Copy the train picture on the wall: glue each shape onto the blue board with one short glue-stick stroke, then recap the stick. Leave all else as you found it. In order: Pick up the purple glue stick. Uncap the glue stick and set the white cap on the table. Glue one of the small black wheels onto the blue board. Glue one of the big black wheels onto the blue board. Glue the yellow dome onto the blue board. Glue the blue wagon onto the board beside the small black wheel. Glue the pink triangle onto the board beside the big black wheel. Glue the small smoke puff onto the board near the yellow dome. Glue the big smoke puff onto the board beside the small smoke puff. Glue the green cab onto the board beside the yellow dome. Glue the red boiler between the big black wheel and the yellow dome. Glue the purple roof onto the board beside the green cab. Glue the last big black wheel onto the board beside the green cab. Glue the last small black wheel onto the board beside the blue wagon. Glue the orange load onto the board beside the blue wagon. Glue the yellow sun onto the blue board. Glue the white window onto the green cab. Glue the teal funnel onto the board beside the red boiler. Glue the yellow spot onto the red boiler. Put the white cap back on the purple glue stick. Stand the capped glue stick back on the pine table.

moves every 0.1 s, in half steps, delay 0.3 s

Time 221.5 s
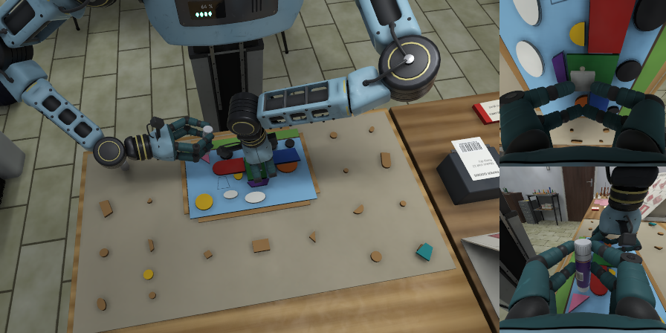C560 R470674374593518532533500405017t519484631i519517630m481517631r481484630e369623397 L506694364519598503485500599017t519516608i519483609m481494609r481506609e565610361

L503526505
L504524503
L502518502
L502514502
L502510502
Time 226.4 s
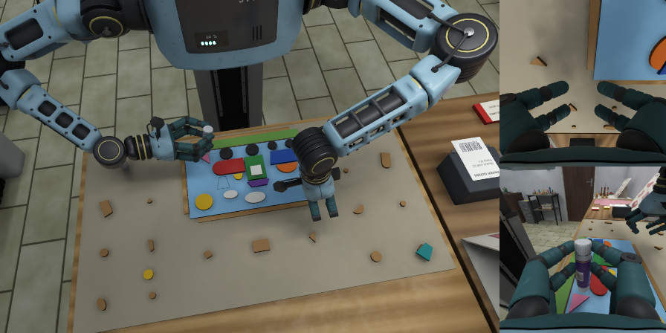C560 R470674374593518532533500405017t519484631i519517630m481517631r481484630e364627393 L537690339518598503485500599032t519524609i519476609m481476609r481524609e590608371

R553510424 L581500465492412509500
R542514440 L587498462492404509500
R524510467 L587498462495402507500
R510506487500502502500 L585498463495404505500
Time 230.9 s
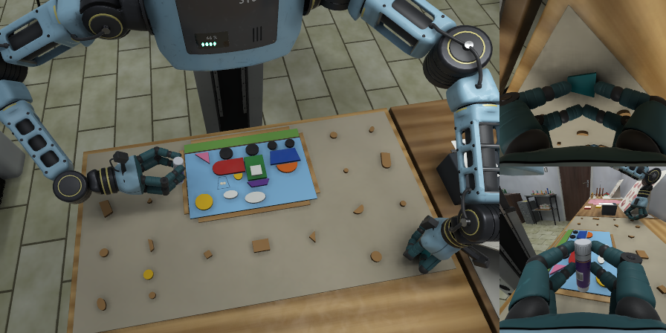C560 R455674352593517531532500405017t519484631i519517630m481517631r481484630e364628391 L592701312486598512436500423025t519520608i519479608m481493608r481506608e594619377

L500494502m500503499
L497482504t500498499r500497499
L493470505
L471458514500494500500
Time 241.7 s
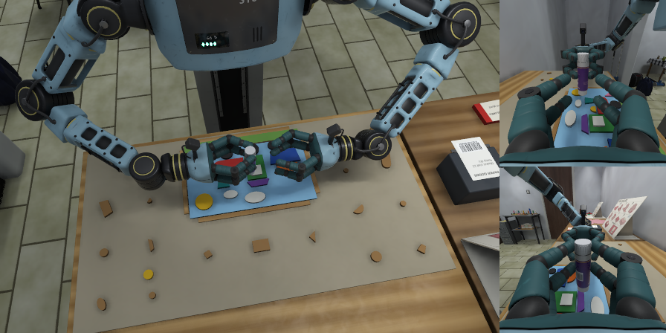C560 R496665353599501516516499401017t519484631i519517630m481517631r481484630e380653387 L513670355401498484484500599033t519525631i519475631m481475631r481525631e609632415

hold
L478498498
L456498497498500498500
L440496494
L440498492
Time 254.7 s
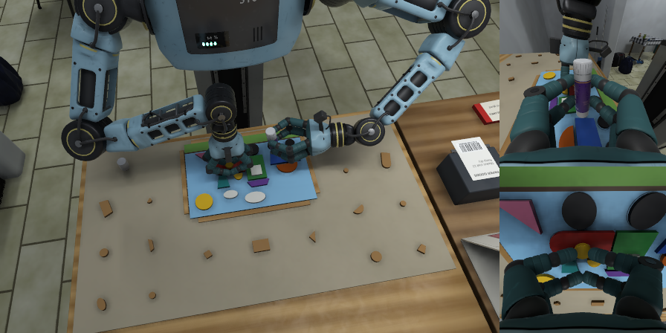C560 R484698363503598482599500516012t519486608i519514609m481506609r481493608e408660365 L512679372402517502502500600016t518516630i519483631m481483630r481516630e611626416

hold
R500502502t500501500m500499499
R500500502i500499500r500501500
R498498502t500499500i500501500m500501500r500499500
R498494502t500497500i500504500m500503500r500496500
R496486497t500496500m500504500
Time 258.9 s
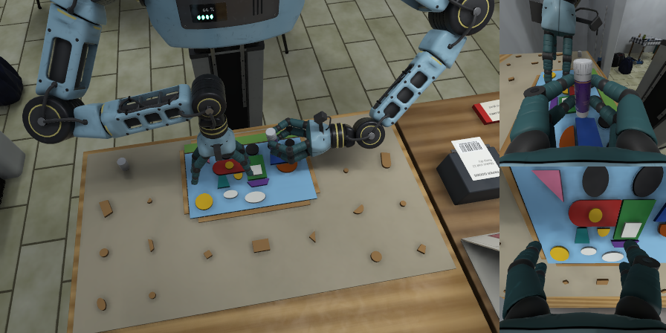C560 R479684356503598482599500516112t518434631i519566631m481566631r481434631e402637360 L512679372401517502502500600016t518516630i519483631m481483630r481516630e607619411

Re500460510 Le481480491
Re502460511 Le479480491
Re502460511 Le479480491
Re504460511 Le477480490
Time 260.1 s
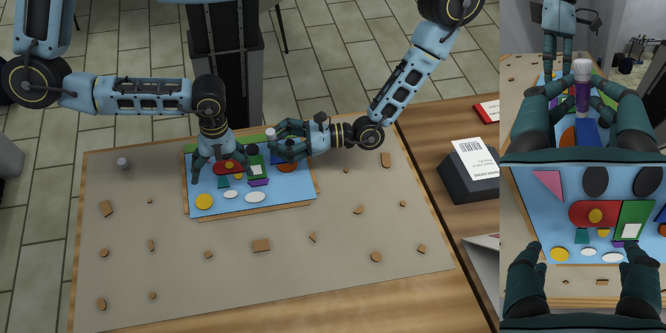C560 R479684356503598482599500516112t518434631i519566631m481566631r481434631e403616366 L512679372401517502502500600016t518516630i519483631m481483630r481516630e595608406

Re504488503 Le490492496
hold
hold
hold
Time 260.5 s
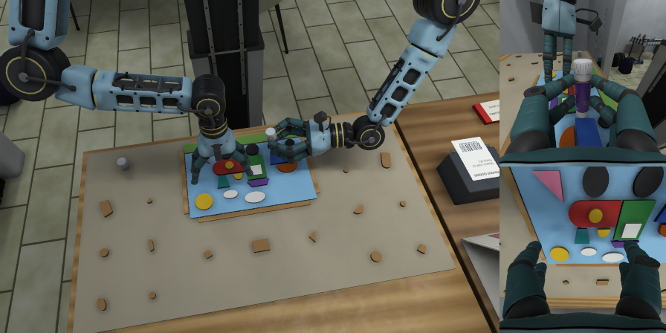C560 R479684356503598482599500516112t518434631i519566631m481566631r481434631e404611367 L512679372402517502502500600016t518516630i519483631m481483630r481516630e592606405

hold
R489488504500510500500t500508500i500492500m500491500r500510500 L494488497484502501500t500474487i500542469m500541471r500459472
R477476506502522498500t500512500i500488500m500487500r500513500 L491476492465504502500t500464476i500550449m500550451r500450452
R460462510505538495500t500512500i500488500m500488500r500513500 L484462483439506504500t500462475i500551446m500551448r500449449
R447456514505550493500t500511500i500489500m500488500r500512500 L479454478416508505500t500462474m500550447r500449448
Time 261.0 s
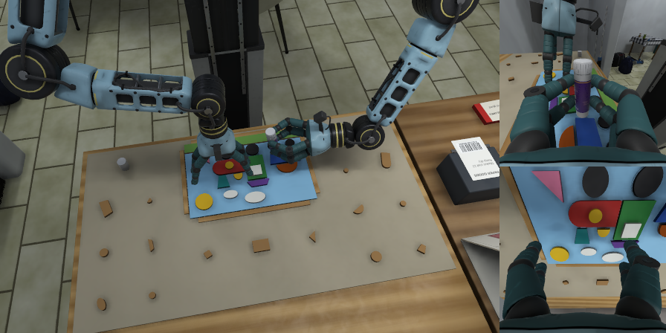C560 R479684356503598482599500516112t518434631i519566631m481566631r481434631e404610367 L512679372402517502502500600016t518516630i519483631m481483630r481516630e591605405

R441460515505556493500t500511500i500489500m500488500r500512500 L476452474402510504500
R439468514507558495500t500511500i500489500m500488500r500512500 L474456473398510504500
R439478514507560495500t500511500i500489500m500488500r500512500 L476464474398508502500
R439486516507562495500t500511500i500489500m500488500r500512500 L476472474398508502500
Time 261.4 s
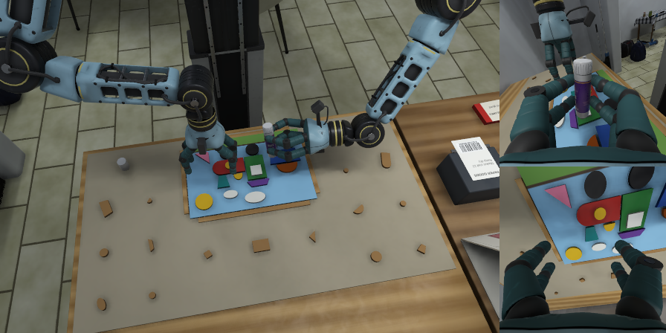C560 R472678358502599484600497492087t518449631i519552631m481552631r481449631e398609370 L509673369401515499505538592015t518516630i519484630m481484630r481516630e593604407

R439492516507562497500t500511500i500489500m500488500r500512500 L476482474398506502500
R437496516507562497500t500512500i500489500m500488500r500512500 L474488473398506502500
R437498516507562497500t500510500i500488500m500489500r500511500 L476494472397504499500
R437500516505562497500t500505500i500495500m500495500r500505500 L476496472397504497500
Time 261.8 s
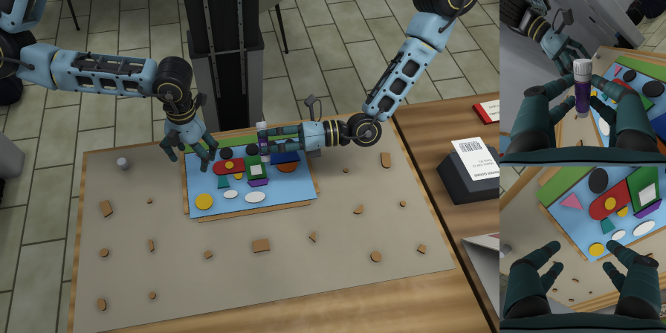C560 R461674360500599488590494456061t518463631i519539631m481538631r481463631e388605375 L505667364401513496509585552015t518516630i519484630m481484630r481516630e593605409

R439500514504560499500t500503500i500494500m500495500r500504500 L476500472397502497500
R441500515504558499500t500504499i500495499m500495499r500505499 L476502474397502495500
R441500515504558499500t500509498i500487497m500487497r500513497e463458518 L476504474397502495500
R439500516504560499500t500501500i500498500m500499500r500501500 L476504474398502493500
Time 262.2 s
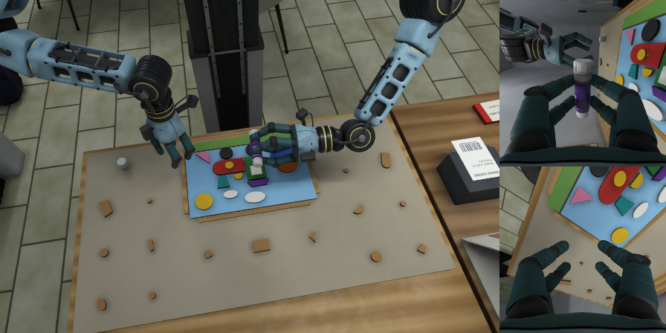C560 R450674363499600492566495425040t518473631i519529632m481528631r481473631e380601381 L501665358401509492510599491015t518516630i519484630m481484630r481516630e589610410

R439498516504562501500 L476506474398500493500
R439498516506562501500t500496501i500504501 L476506474398498493500
R439500516506562503500 L478504474398498491500
R437500516504562503500 L478500474400496490500
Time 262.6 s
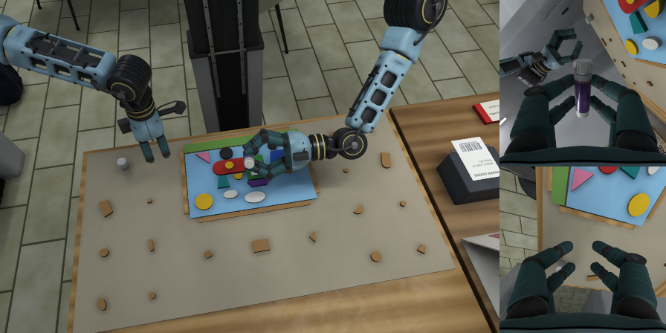C560 R440674365497600495535497406028t518478631i519522630m481521630r481480630e373593385 L496666353401506490511574434015t518516630i519484630m481484630r481516630e582614411

R437504516504564503500r500499500 L481498479416498490500
R439508516504562503500 L486498486436498494500
R441516517503560505500 L493498493464498496500
R443524515501558504500
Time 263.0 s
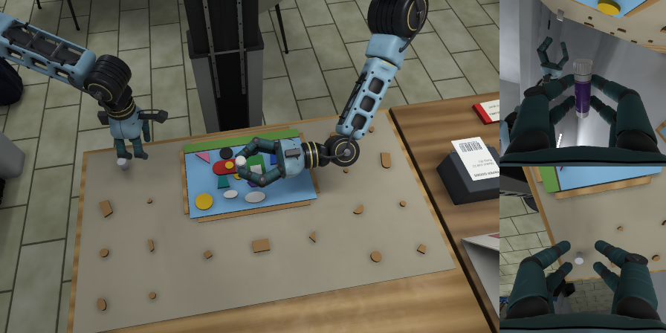C560 R428674368495600500497500400033t518475631i519525631m481524631r481476631e367585388 L492667348401503486514522404015t518516630i519484630m481484630r481516630e575619411

R443540515501558506500
R443552515501558506500
R451554514501550504500 L502500502500500500500
R464544510501538504500
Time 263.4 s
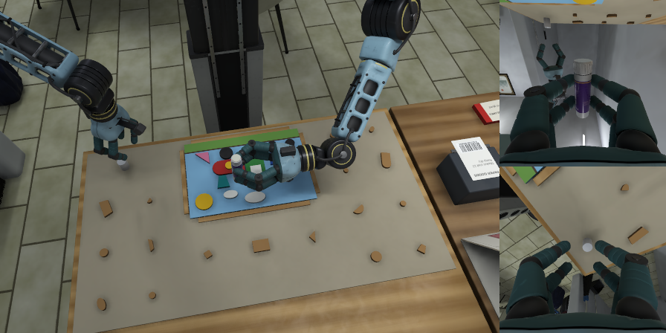C560 R417677370494600504461501408034t518475631i519525631m481524631r481475631e364577390 L491667347401502484516500401015t518516630i519484630m481484630r481516630e572620411

R479526507502522502500
hold
hold
hold
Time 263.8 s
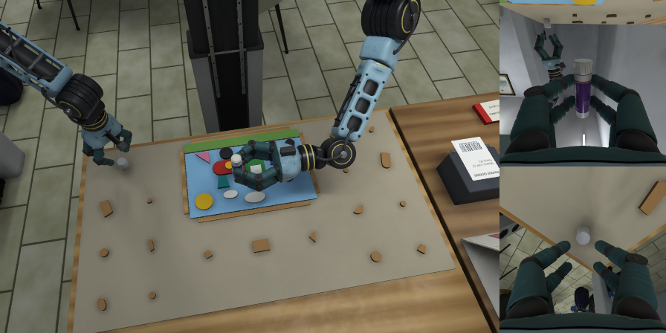C560 R409686372492599507436501423034t518475631i519525631m481524631r481475631e364578391 L491667347401502484516500401015t518516630i519484630m481484630r481516630e572620411

R502498502 L500498502
hold
hold
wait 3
R504498503 L504498503
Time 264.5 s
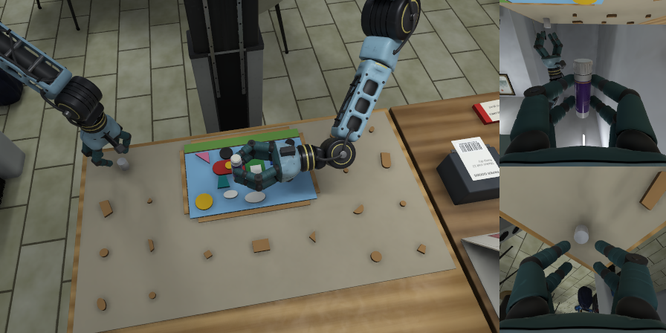C560 R408687373492599508434501425034t518475631i519525631m481524631r481475631e364578391 L491667346401502484516500401015t518516630i519484630m481484630r481516630e572620411

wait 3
R506514501498500500500
R508530501
R508538503498500500500
R501538504
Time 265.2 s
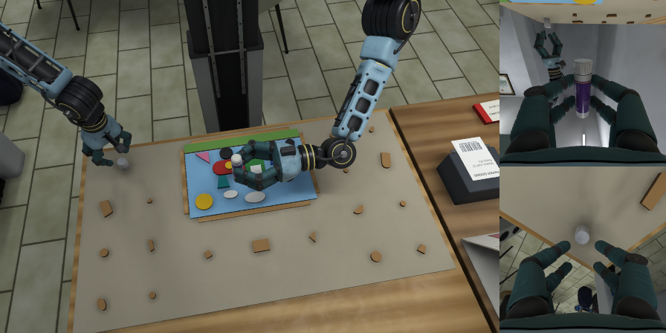C560 R409687373492599507434501425034t518475631i519525631m481524631r481475631e364578391 L491667347401502484516500401015t518516630i519484630m481484630r481516630e572620411

R499530504
R499522504t500505500i500495500m500495500r500505500
R500514502
R500508502t500505500i500495500m500495500r500505500
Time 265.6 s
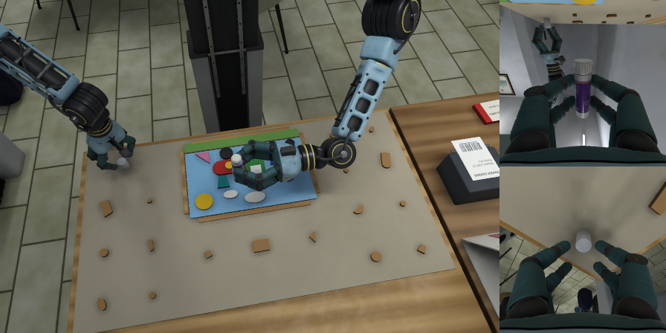C560 R410693373492599507434500425034t518475631i519525631m481524631r481475631e366583392 L491667347401502484516500401015t518516630i519484630m481484630r481516630e572620411

Rt500505500i500495500m500495500r500505500
R502500502t500505500i500495500m500495500r500505500
Rt500505500i500495500m500495500r500505500
Rt500500499i500500499m500495500r500505500
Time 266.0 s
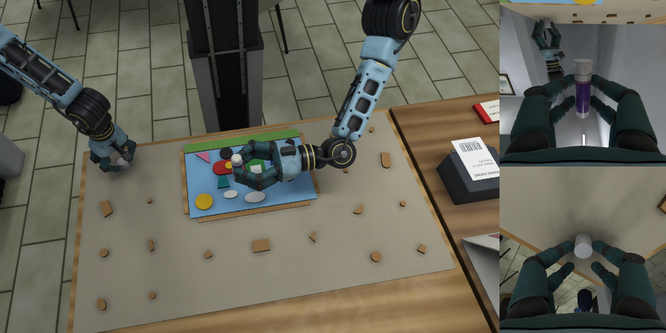C560 R409696373493600507434500425025t518480631i519521631m481520631r481479631e367586393 L491667347401502484516500401015t518516630i519484630m481484630r481516630e572620411

Rt500499499i500500499m500495500r500505500
Rm500495500r500505500
Rm500495500r500505500
Rm500495500r500505500
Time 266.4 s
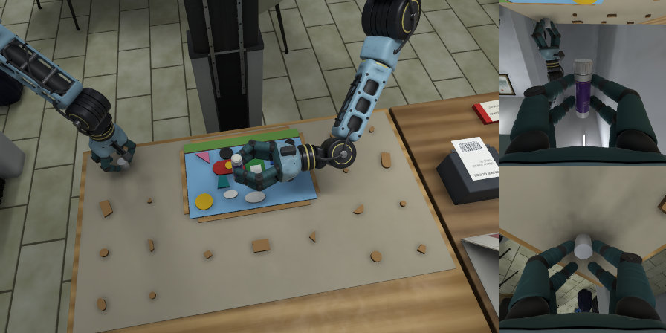C560 R409696373493600506434500425021t518483632i519520632m481515631r481485631e367586393 L491667347401502484516500401015t518516630i519484630m481484630r481516630e572620411

Rm500495500r500505500
Rm500495500r500505500 Lt500463475i500551446m500550449r500449447
Ri500499500m500499500r500501500
Rt500517493i500474488m500476485r500524485
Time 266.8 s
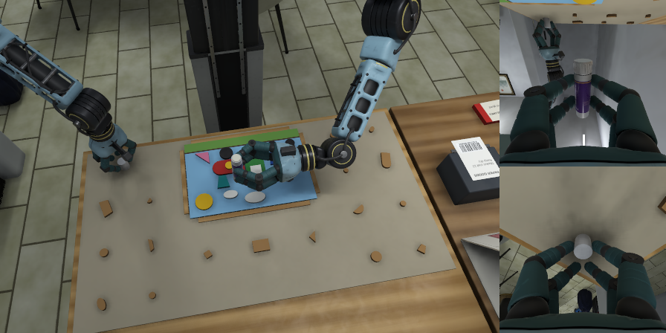C560 R409696373493600506434500425023t518481631i519520631m481509631r481490631e367586393 L491667347401502484516500401015t518516630i519484630m481484630r481516630e572620411

Rt500532481i500454467m500458461r500541462
R502498502t500540470i500448448m500453441r500547442
R502490502t500538472i500449449m500454443r500545444
R502476502t500537474r500545445
R503448496i500448448
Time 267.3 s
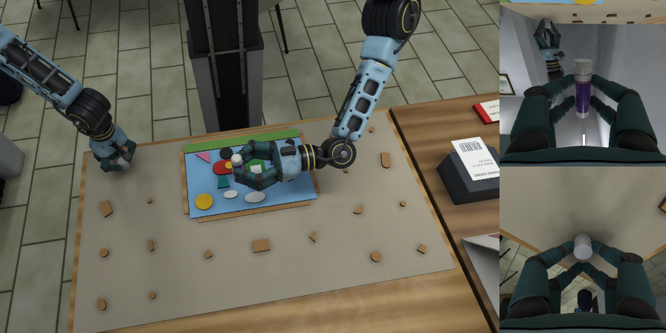C560 R409696373493600506434500425017t518484630i519517630m481505630r481495630e367586393 L491667347401502484516500401015t518516630i519484630m481484630r481516630e572620411

R507420485
R516386462500500502500
R525360443501500504500
R532342428503500505500
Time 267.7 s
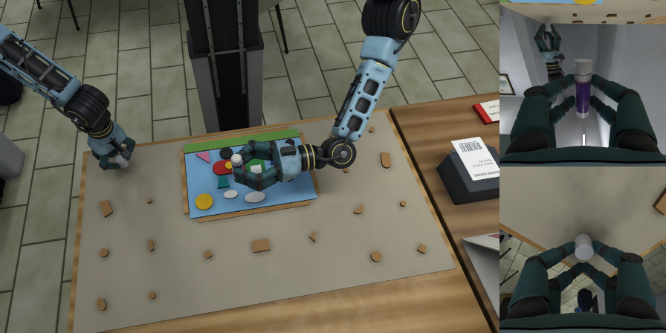C560 R409693373493600506434500425016t518485629i519517630m481504630r481496629e365583392 L491667347401502484516500401015t518516630i519484630m481484630r481516630e572620411

R539338425505500505500
R553354436505500505500
R573378451505500505500
R589412476507500507500e538590454 L502500502
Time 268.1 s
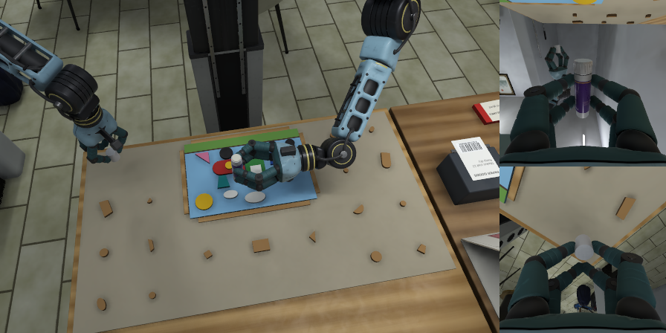C560 R413670364491599507434499425016t518485629i519517630m481504630r481496629e363571389 L491667347401502484516500401015t518516630i519484630m481484630r481516630e572620411

R598442498507498507500e558610445
R598470518509498510500e570612443
R597486528509500510500e578598442
R591496527509500510500e581572436 L502498502
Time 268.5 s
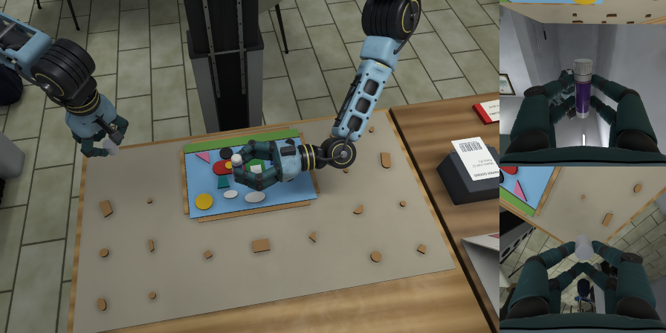C560 R424648354488599510434499425016t518485629i519517630m481504630r481496629e365576384 L491667347401502484516500401015t518516630i519484630m481484630r481516630e572620411

R587498516507500509500e581548428
R587498500507500507500e586530423
R590498484507500507500e592516418
R591498476509500508500e596500419
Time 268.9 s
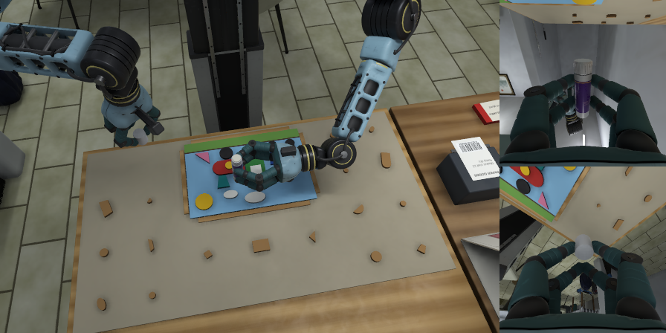C560 R441644358482597515434500425016t518485629i519517630m481504630r481496629e378593374 L491667346401502484516500401015t518516630i519484630m481484630r481516630e572620411

R590500472507500507500e596488422
R590500470507500507500e597478429
R590498470507500507500e600470435
R592492468507500507500e603460440
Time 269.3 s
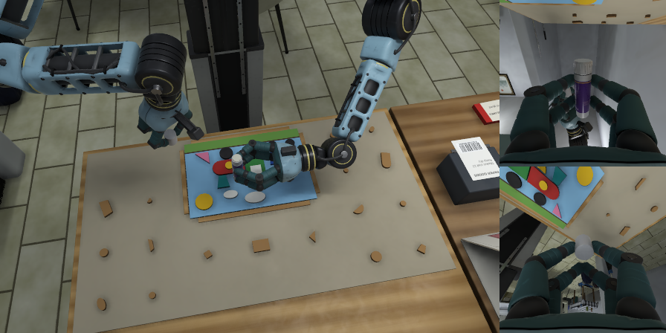C560 R456644356477595519435500424016t518485629i519517630m481504630r481496629e394597359 L491667346401502484516500401015t518516630i519484630m481484630r481516630e572620411

R592486470507500507500e604454448
R587490478t501536475i500449447e596452459
R577498488502500502500e584456471
R557510497e564466482
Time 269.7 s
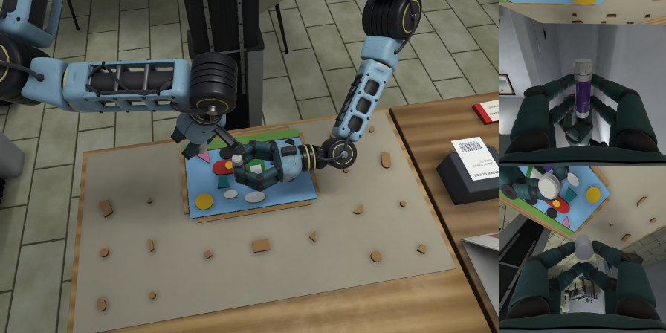C560 R472644350471593524435500424016t518485629i519517630m481504630r481496629e412592347 L491667347401502484516500401015t518516630i519484630m481484630r481516630e572620411

R538518502e544482491
R520518503
R508516503
hold
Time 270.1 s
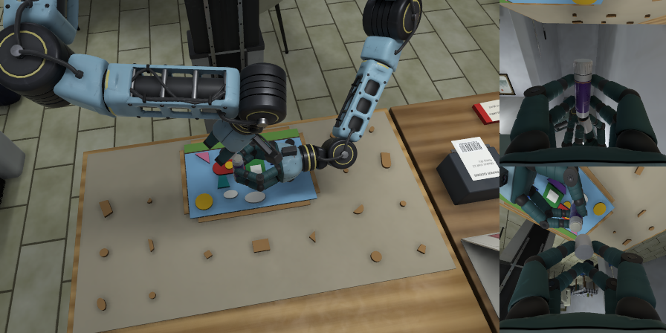C560 R487643347468591526435499424016t520485629i519517630m481504630r481496629e428585341 L492667346401502484516500401015t518516630i519484630m481484630r481516630e572620411

hold
R498500502
hold
hold
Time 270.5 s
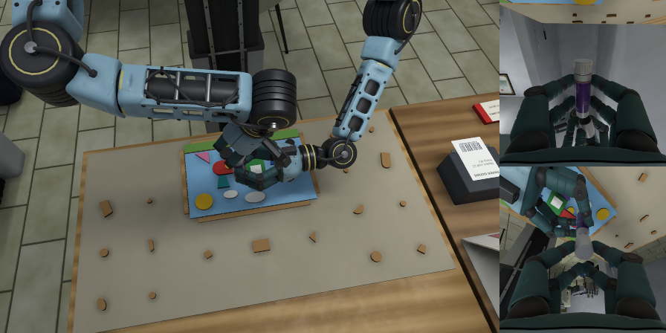C560 R489646347469591526435499424016t520485629i519517630m481504630r481496629e431584341 L491667347401502484516500401015t518516630i519484630m481484630r481516630e572620411

hold
hold
Rt498536476i500449446
hold
R495500503
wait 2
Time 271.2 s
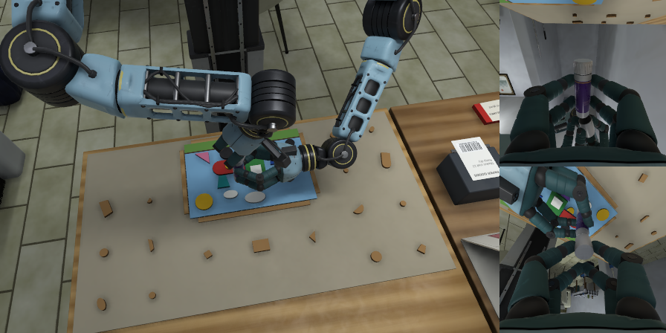C560 R489646347469592526435500424016t519485629i519517630m481504630r481496629e431584341 L492667347401502484516500401015t518516630i519484630m481484630r481516630e572620411

hold
hold
R502504502495498503500
R501510504491496505500
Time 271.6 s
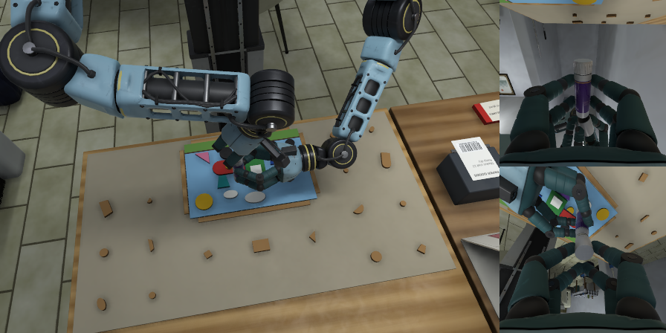C560 R489646347469592526435500424016t517485629i519517630m481504630r481496629e431585341 L491667347401502484516500401015t518516630i519484630m481484630r481516630e572620411

R501510504491498505500
R499508504t502535476
R499506504
R498506502498500500500
R495504503
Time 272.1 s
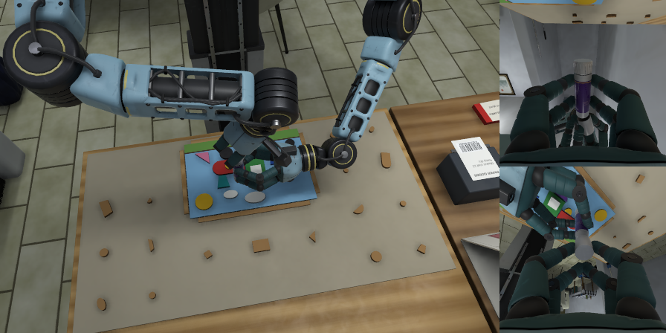C560 R489648348467592522436495423016t517485629i519517630m481504630r481496629e432585341 L492667347401502484516500401015t518516630i519484630m481484630r481516630e572620411

R495502505
R495500507
R495500507498500498500
R494502509493500491500
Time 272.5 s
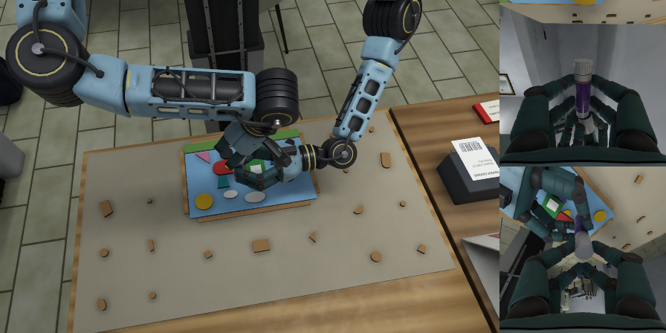C560 R489649348467592521436494424016t519485629i519517630m481504630r481496629e432585341 L492667347401502484516500401015t518516630i519484630m481484630r481516630e572620411

R494504509488500484500
R491504507483500481500 Li500550445r500449446
R487504504483500481500
R491504507483500481500
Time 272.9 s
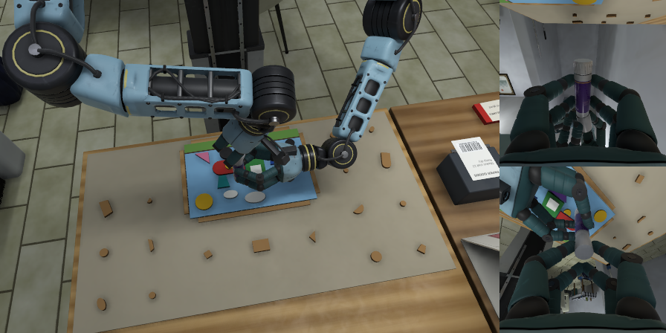C560 R489649349468593520436494424016t520485629i519517630m481504630r481496629e431585341 L492667347401502484516500401015t518516630i519484630m481484630r481516630e572620411

R494506509485500481500
R495506505485502481500
R494504501486502484500
R496502501
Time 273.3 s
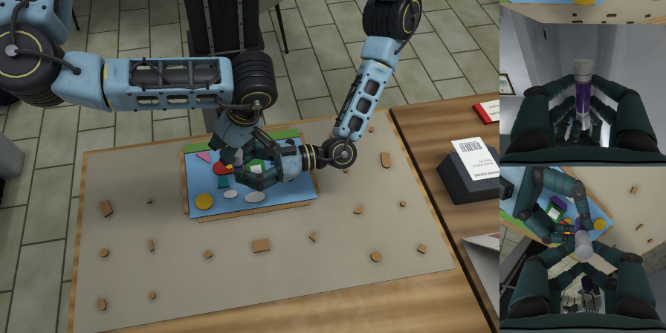C560 R487650349479597510435494424016t520485629i519517630m481504630r481496629e423585342 L491667347401502484516500401015t518516630i519484630m481484630r481516630e572620411

R500502502495500495500
R502504502
R502504500t499535477i500449445
R500504502
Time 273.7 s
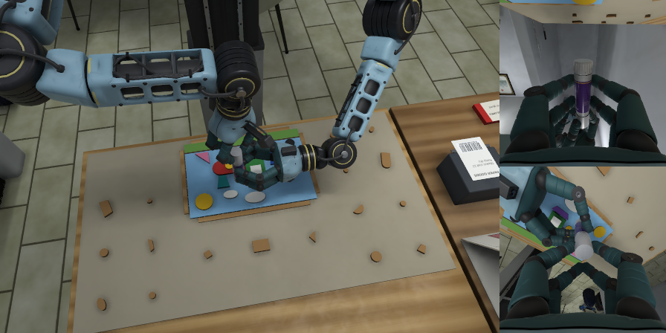C560 R487651350489599502434494425016t520485629i519517630m481504630r481496629e418586342 L491667346401502484516500401015t518516630i519484630m481484630r481516630e572620411

hold
R498502502
hold
hold
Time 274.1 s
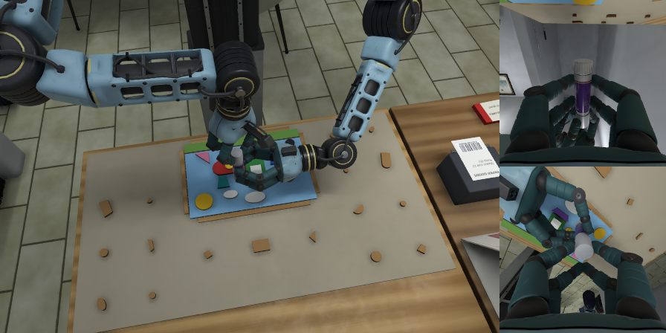C560 R487652349490599501434494425016t519485629i519517630m481504630r481496629e418586343 L492667346401502484516500401015t518516630i519484630m481484630r481516630e572620411

R500500502
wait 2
R498504502
R498508502
R498514502
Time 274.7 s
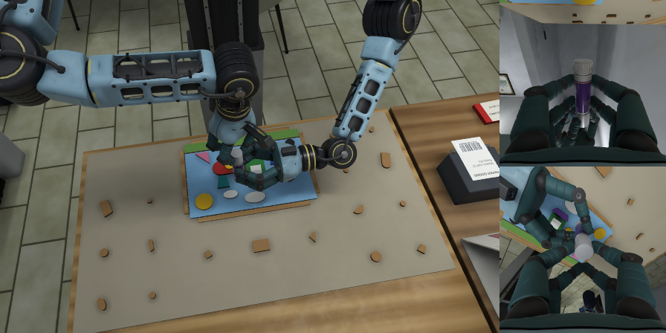C560 R487652349490599501434494425016t519485629i519517630m481504630r481496629e418586343 L491667346401502484516500401015t518516630i519484630m481484630r481516630e572620411

R498516502
R498520502
R498524502
R498524502
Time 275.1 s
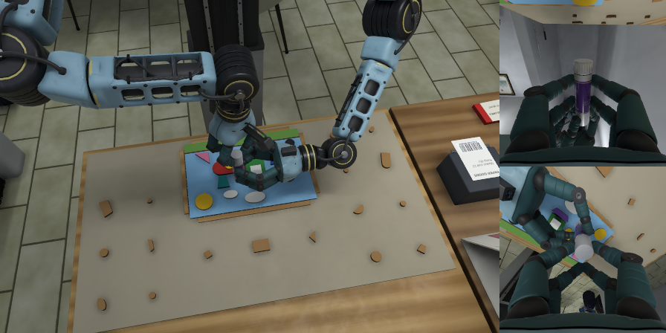C560 R487654350490599501434494425016t519485629i519517630m481504630r481496629e418587343 L492667347401502484516500401015t518516630i519484630m481484630r481516630e572620411

R498526502t500537473i500449449 Lt500461471i500551449r500449448
R496526501502500502500
R496526501
hold
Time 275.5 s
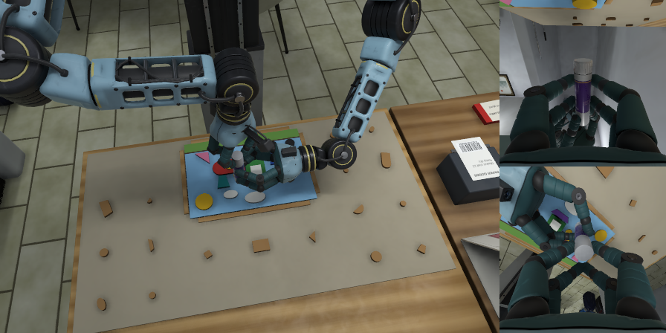C560 R488655349491600501434494425016t518485629i519517630m481504630r481496629e418588343 L492668347401503484516501401015t519516630i519484630m481484630r481516630e572620411

hold
R494514501t500535475
R494506501e505494497
R496500501
R496498501
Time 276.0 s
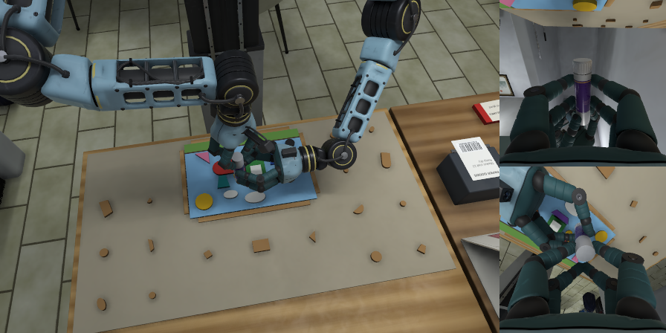C560 R488656349491600500434494425016t518486627i519518630m481504630r481496629e418588344 L492669347401503484516501401015t519515630i519484630m481484630r481516630e572620411

R495500503
hold
hold
R498506502
